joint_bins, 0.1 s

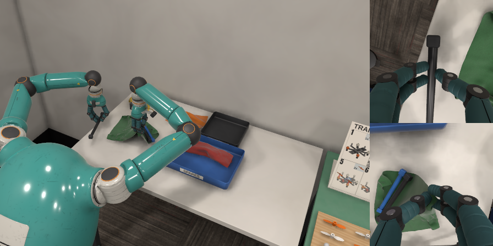R joints 125 60 -64 104 105 -103 -104, 483 -109 125, 0 -1 -100, -100 3 0, 0, tips 0 -7 146, 12 3 147, -12 4 148. L joints 115 64 -66 102 -84 97 -9, 530 154 56, 2 1 -100, 29 -96 0, 8, tips 0 13 146, 12 -11 147, -12 -11 147. Torso joints 316. Base. Camera -546 -745 1163, 71 29 -64, 42 -91 5

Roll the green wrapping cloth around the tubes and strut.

128 128 128 128 128 128 128 0 128 128 128 128 128 128 128 128 128 126 128 128 128 127 127 118 0 128 128 128 128 128 128 128 128 128 128 128 128 128
